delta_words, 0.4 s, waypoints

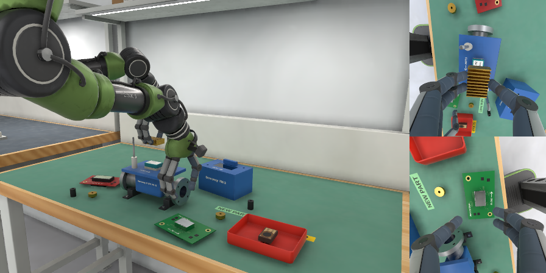R -58 296 752, 0 100 0, -66 0 -75, 54, tips 0 -36 146, 12 35 146, -12 35 147. L -159 204 944, 0 100 0, 53 0 85, 33, tips 0 26 145, 12 -24 146, -12 -24 146. Base. Camera 404, 0 21 98, 100 0 0

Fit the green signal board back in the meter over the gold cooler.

R right 9 down 34 near 18 cw 1 close 1t500500500i500500500m500500500 L left 1 down 30 away 1 tipaway 0 close 15t500487496i500511497m500512497 B500500500
